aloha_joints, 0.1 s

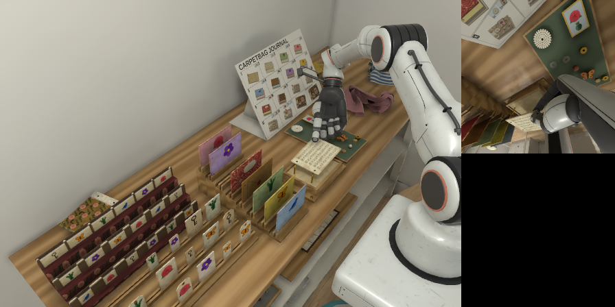R joints 43 66 59 -28 120 -13, 493 -265 901, -35 92 -18, -8 -22 -97, 0, tips 21 58 176, 23 75 178, 9 64 89, -14 61 80, -31 59 73. Torso joints 583. Base. Camera 62 594 1634, 53 -55 -65, -74 -67 -3
[0.749, 1.143, 1.023, -0.494, 2.096, -0.225, 0.00, 0.021, 0.058, 0.176, 0.023, 0.075, 0.178, 0.009, 0.064, 0.089, -0.014, 0.061, 0.080, -0.031, 0.059, 0.073, 0.583, 0.000, 0.000, 0.000]

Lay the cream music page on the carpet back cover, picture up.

[0.748, 1.154, 1.011, -0.495, 2.099, -0.225, 0.00, 0.026, 0.091, 0.160, 0.030, 0.042, 0.161, 0.009, 0.064, 0.089, -0.014, 0.061, 0.080, -0.031, 0.059, 0.073, 0.583, 0.000, 0.000, 0.000]
